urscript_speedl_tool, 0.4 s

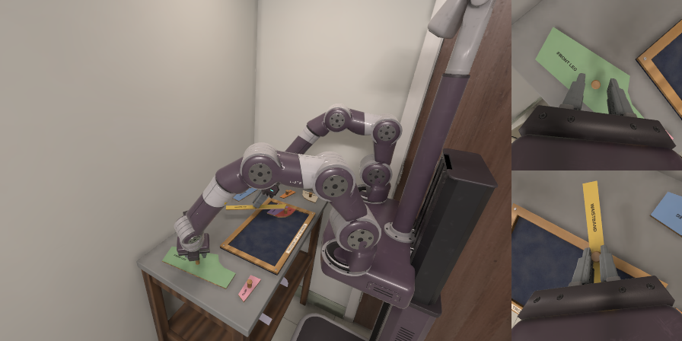R 21 619 926, -51 86 -6, -12 0 99, 16. L -185 639 639, -8 88 47, 99 0 17, 40. Base. Camera 691, 1 44 90, 100 -3 0

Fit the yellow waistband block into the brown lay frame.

speedl(in_tool([0.041, -0.106, 0.026, 0.62, 0.00, -1.06]), a=5) # right
rq_move(255) # right
speedl(in_tool([-0.001, 0.000, 0.001, 0.00, 0.00, 0.00]), a=5) # left
rq_move(146) # left
set_base([0.000, 0.000, 0.000])
